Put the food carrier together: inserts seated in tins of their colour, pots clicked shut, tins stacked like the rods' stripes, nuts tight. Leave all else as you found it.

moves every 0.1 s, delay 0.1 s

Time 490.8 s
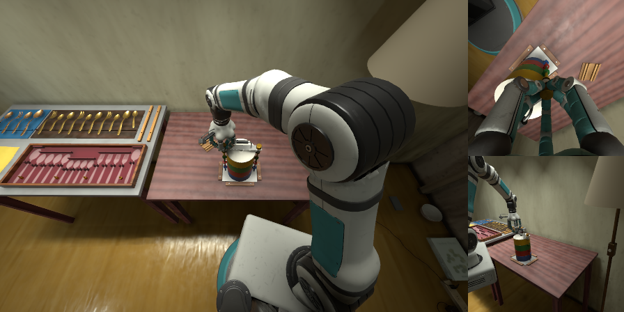C557 R485656362500600500517500599018t500484646i515493646m512513646r491514646l485496646e530544285

R501498499500511500500i473513480m479477480r517475480
R500498499500511500500m478479480r516475480l528506481
R500498499500511500500m477479480r514474480
R500498499500511500500i474515480m476480480l528504481
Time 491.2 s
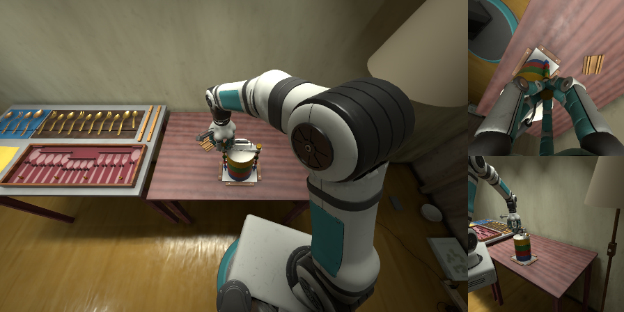C557 R485657362500600500533500594018t500484646i514492646m514511646r493515646l485498646e530544285

R501498499500512500500t500519488i474516479r513473480l529502480
R501498499500512500500
R500497499500511500500i475518479m475481480r511472480l529500480
R500497499500511500500
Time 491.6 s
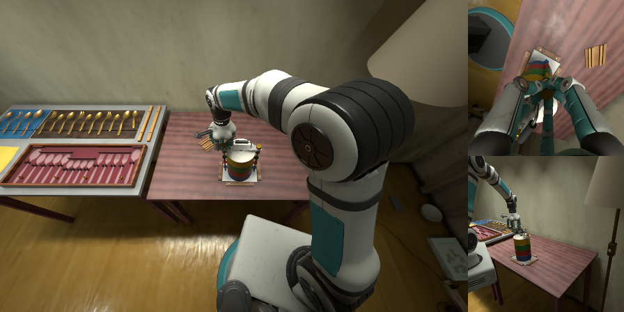C557 R486657362500600500548500588018t500484646i514491646m514511646r495516646l485499646e530544285

R500497499500512500500i476520479m473483480r508471480l530497480
R500497498500512500500
R500497499500510500500i477523479m471484480r506470480l530494480
Ri477524479m471485480r505469480l531493480
